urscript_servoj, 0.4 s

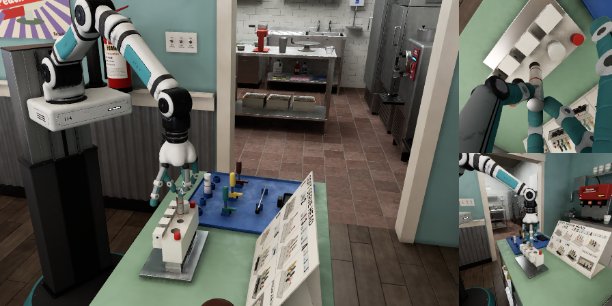R joints 0 48 76 0 56 -23, 708 6 226, 0 0 -100, 92 40 0, 14, tips 0 -15 146, 90 -29 145, 9 13 146, -9 12 146, -90 -29 145. Torso joints 818. Camera 1489 -605 756, -64 66 -39, 72 70 1
servoj([-0.0056, 0.8339, 1.3317, 0.0061, 0.9709, -0.4079])
rq_move(232)
set_thumb([0.000, -0.015, 0.146])
set_index([0.090, -0.029, 0.145])
set_middle([0.009, 0.013, 0.146])
set_ring([-0.009, 0.012, 0.146])
set_little([-0.090, -0.029, 0.145])
set_torso([0.818])

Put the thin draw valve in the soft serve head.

servoj([-0.0082, 0.8487, 1.3469, -0.0056, 0.9330, -0.3898])
rq_move(255)
set_thumb([0.000, -0.002, 0.138])
set_middle([0.002, 0.005, 0.140])
set_ring([-0.001, 0.001, 0.138])
